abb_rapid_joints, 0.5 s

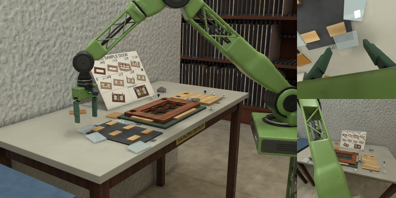R joints -18 45 88 0 48 41, 907 275 50, 0 0 -100, 39 92 0, 94. Torso joints 558. Base. Camera 364 1616 497, 19 -95 -25, -98 -20 0
MoveAbsJ [-18.0,44.5,87.5,-0.1,47.8,41.2], vmax, fine, tool0;
g_MoveTo 94.0;
Set_torso [558.0];
Set_base [0.0,0.0,0.0];

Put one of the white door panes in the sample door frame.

MoveAbsJ [-18.0,45.7,88.4,-0.1,45.8,41.2], vmax, fine, tool0;
Set_base [-0.1,-0.2,0.0];
